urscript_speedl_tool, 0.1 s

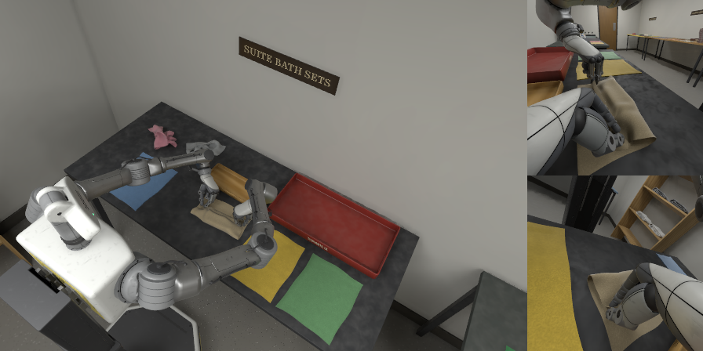R -20 1411 868, 0 100 0, -98 0 -20, 0, tips 17 42 134, 18 59 135, 7 47 73, -11 45 65. L -213 1410 975, -32 82 -48, -83 0 55, 0, tips 17 -41 133, 18 -61 134, 7 -47 72, -11 -44 65. Base. Camera 1433, 4 77 64, 100 -6 0

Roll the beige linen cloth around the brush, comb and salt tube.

speedl(in_tool([0.000, 0.000, 0.000, 0.00, 0.00, 0.00]), a=5) # right
rq_move(219) # right
set_thumb([-0.002, -0.009, -0.002]) # right
set_index([0.000, 0.013, -0.002]) # right
set_middle([0.000, 0.000, 0.000]) # right
set_ring([0.000, -0.005, 0.018]) # right
speedl(in_tool([0.000, 0.000, 0.000, 0.00, 0.00, 0.00]), a=5) # left
rq_move(220) # left
set_thumb([-0.001, 0.011, -0.002]) # left
set_index([0.000, 0.000, 0.000]) # left
set_middle([0.000, 0.000, 0.000]) # left
set_ring([0.000, 0.007, 0.017]) # left
set_base([0.000, 0.000, 0.00])
